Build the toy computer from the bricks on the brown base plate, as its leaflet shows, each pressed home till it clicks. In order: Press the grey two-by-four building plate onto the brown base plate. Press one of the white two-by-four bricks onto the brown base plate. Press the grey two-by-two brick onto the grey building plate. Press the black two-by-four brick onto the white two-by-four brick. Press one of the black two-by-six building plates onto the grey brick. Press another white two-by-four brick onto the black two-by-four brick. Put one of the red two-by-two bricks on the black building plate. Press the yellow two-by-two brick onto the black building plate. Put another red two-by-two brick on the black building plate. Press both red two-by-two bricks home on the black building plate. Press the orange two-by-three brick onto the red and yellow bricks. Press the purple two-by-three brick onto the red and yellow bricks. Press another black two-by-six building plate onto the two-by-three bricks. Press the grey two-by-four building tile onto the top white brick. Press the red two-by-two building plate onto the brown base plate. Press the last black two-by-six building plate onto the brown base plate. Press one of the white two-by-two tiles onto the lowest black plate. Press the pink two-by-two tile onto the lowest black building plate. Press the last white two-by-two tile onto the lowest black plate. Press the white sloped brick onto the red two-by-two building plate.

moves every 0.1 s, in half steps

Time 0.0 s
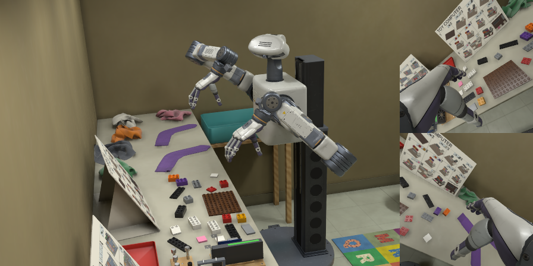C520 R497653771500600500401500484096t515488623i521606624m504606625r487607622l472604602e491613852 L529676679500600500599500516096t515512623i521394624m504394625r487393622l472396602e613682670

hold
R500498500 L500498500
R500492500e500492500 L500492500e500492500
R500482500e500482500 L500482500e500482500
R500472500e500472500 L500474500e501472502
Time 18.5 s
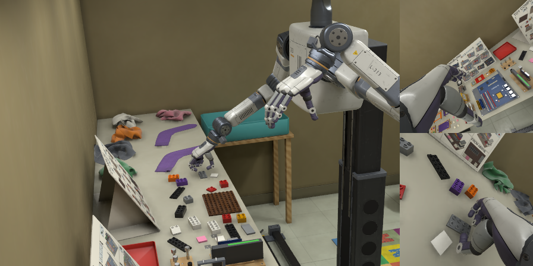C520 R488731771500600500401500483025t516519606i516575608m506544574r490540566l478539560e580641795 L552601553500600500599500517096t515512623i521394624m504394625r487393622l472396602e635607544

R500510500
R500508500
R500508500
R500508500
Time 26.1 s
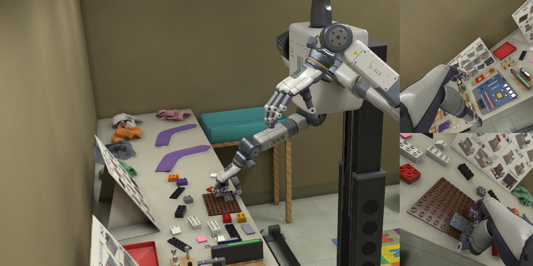C520 R512732709500600500401500487023t516520607i517572608m506544564r490542557l478542552e606665754 L552601553500600500599500517096t515512623i521394624m504394625r487393622l472396602e635607544

R500482494t500501499m500498507r500499503l501498505e498498504
R501486489m500499507r500498506l501499503e499500498
Rm500500505r500499504l501497504e499502498
Rm500501504r500501503l501498503
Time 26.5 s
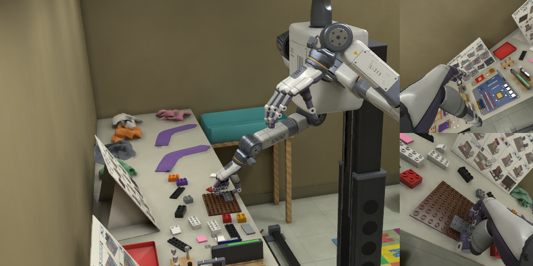C520 R513730707500600500401500487022t517521607i517573608m506543572r490541563l479539556e606665754 L552601553500600500599500517096t515512623i521394624m504394625r487393622l472396602e635607544

Rr500500502
Rm500500501r500500502
Rl500501501
Rt501511500i501489500r500499502l500501502
R500502500t500505499i500495499r500499501l500501501
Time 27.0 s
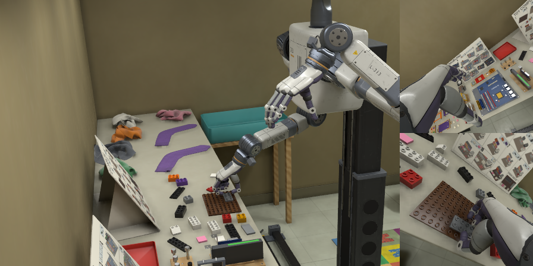C520 R513730707500600500401500487015t517526607i517567608m506544574r490540566l479539559e606665754 L552601553500600500599500517096t515512623i521394624m504394625r487393622l472396602e635607544

Rt500503500i500496500
R500504500t500503500i500498499
R500504500t500504498i501491497m500500498r500501498l500500499
R500504500t500501500i500496500m500500501r500501500l500500501
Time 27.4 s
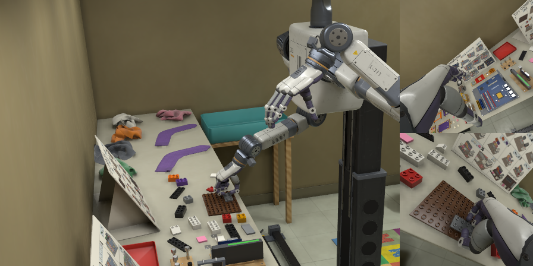C520 R513730707500600500401500487007t517530605i518561606m506543573r490540565l478539559e606665754 L552601553500600500599500517096t515512623i521394624m504394625r487393622l472396602e635607544

Rt500502500i500498501m500500501r500500501l500500501
R499502498i500501501
Rt501507497i501493497m500500498r500500499l501500498
Rt501501500i500500501m499500500r500500499l501500500
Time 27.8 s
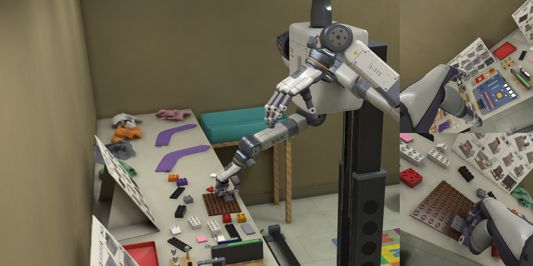C520 R512731707500600500401500487002t517534605i519558606m506543573r490540565l479539559e605665754 L552601553500600500599500517096t515512623i521394624m504394625r487393622l472396602e635607544

Rt501503499i501497499m500500499l500500499
Rt500498502i499504502m500500501r500500501l500500501
R501504502
R501510502
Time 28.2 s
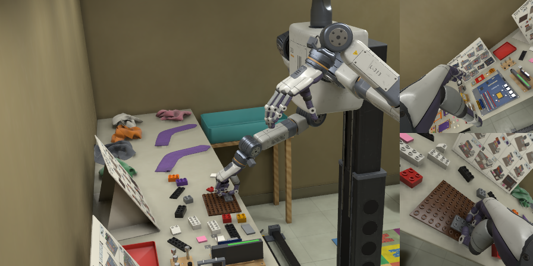C520 R513731707500600500401500487004t518533606i518561608m506543574r490540566l479539560e605665754 L552601553500600500599500517096t515512623i521394624m504394625r487393622l472396602e635607544

R501516502
R503520500
R504526502
R505532503
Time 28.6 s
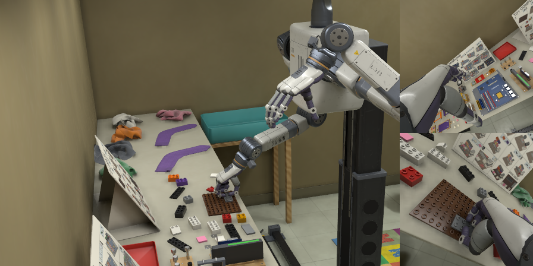C520 R512732707499600499401499487004t518533605i518561606m506543574r490540566l479539560e605665753 L552601553500600500599500517096t515512623i521394624m504394625r487393622l472396602e635607544

R507534505
R508536504
R508538504t500500502i499501502
R508540504t500502501i500498501m500500498r500500498l500500498
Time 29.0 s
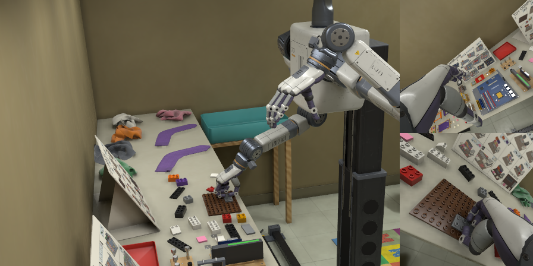C520 R512733707498600499401498487003t517535603i518562604m506543574r490540566l479539560e605665753 L553601553499600500599500517096t515512623i521394624m504394625r487393622l472396602e635607544

Rt501504501i501496501m500500497r500500497l501500497
R507532502t501506500i501493500m500500497
R502502499t501506501m500500497r500500497l501501497
R498472494t501503502m500500497r500500497
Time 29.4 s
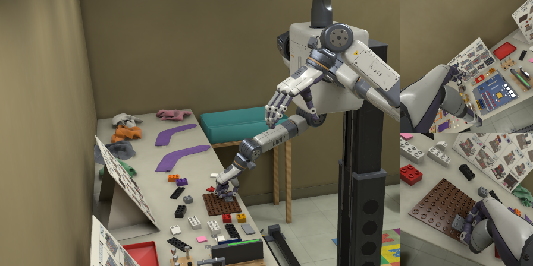C520 R512733707500600499401500487000t518541602i519556603m506543570r490540562l479540556e605665753 L552601553500600500599500517096t515512623i521394624m504394625r487393622l472396602e635608544

R495464494t500500502i500498502m500500497l500500498
Rt499491504i498506504m500500502r500500502l500500502
hold
Rl500500502
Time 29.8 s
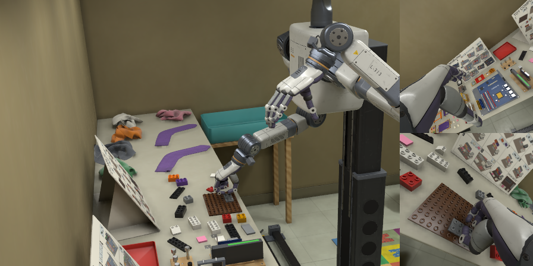C520 R512729706500600500401500487003t518533606i518561607m506543571r490540563l479540557e605665753 L552601553500600500599500517096t515512623i521394624m504394625r487393622l472396602e635607543

Ri500502501m500500502r500500502l500500502
Rm500500502r500500502
R500500497m500500502r500500502
R497494484m500500502l500500501
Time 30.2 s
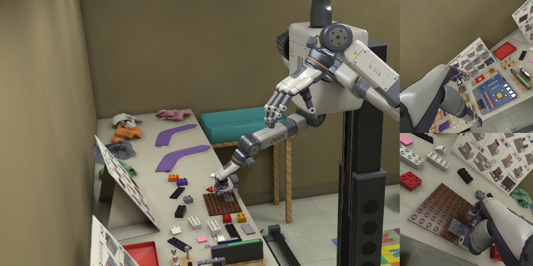C520 R512729706500600500401500487005t517532606i518562608m506543573r490540566l479540559e605665753 L552601553500600500599500517096t515512623i521394624m504394625r487393622l472396602e635607544

R493488467500496500500
R486482446500494500500
R483478436500492500500e463512481
R483476433500494500500e454512489
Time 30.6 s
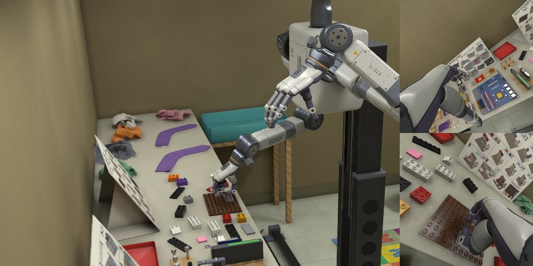C520 R509725696500600500401500483005t517532606i518562608m506543574r490540566l478540559e601667749 L552601553500600500599500517096t515512623i521394624m504394625r487393622l472396602e635607544

R484478440e451510497
R489488462500498500500e466508497
hold
R502500499
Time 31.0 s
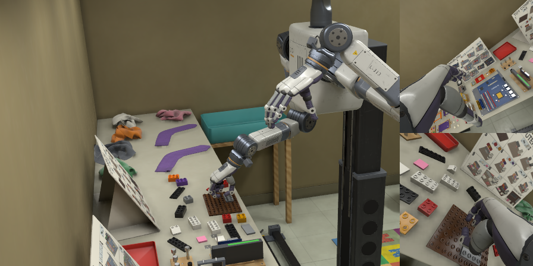C520 R507723690500600500402500482005t517532606i518562608m506543574r490540566l478540559e594669748 L552601553500600500599500517096t515512623i521394624m504394625r487393622l472396602e635607544

hold
hold
Rt500499501i499501502m500500501
Rt501492509i499510511m499501512
Rt501477517i500525517m498510532
